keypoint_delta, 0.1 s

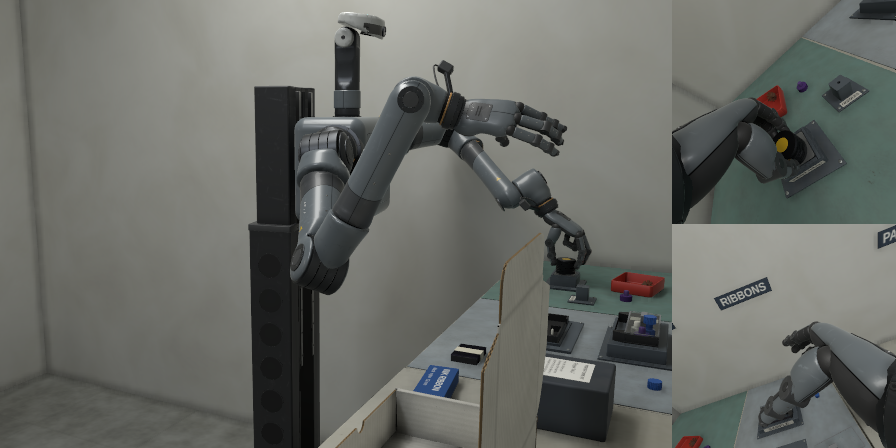R 344 46 1203, 74 51 44, 58 -14 -80, 96, tips 17 -13 122, 29 106 123, 6 107 125, -18 107 121. L 602 388 1721, -1 100 2, -89 -2 46, 41, tips 17 -19 123, 26 -77 125, 6 -75 124, -14 -43 56. Base. Camera 1232, 0 17 99, 100 0 0

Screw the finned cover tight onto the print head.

R501500500500501499500501499 L505500502519499502470499488t502480496i499511498m500508499r500500500 B500500500
